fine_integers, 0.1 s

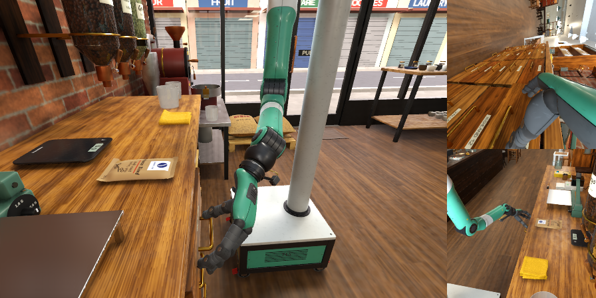R 393 600 787, 76 2 -65, -3 100 0, 119, tips 21 -14 152, 30 130 153, 5 130 154. Camera 383 953 1182, -7 -90 -44, -100 8 -1
39294,60039,78740,-371,22745,118,11900,2150,-1401,15178,2971,13000,15337,531,13042,15445

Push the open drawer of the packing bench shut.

41718,60105,79030,-26,22672,64,11900,2154,-1413,15225,2965,13010,15379,-137,13220,15513
